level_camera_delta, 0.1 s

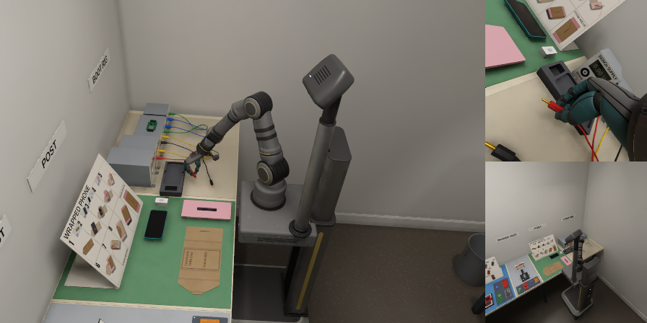R -129 1254 1385, 4 100 0, -97 4 -22, 6, tips 11 27 105, 21 45 106, 5 46 105. Base. Camera 1314, 5 65 76, 100 -8 0

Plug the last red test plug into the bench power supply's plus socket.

R490436504500523485494t502516495i497493498m500495497 B500500500
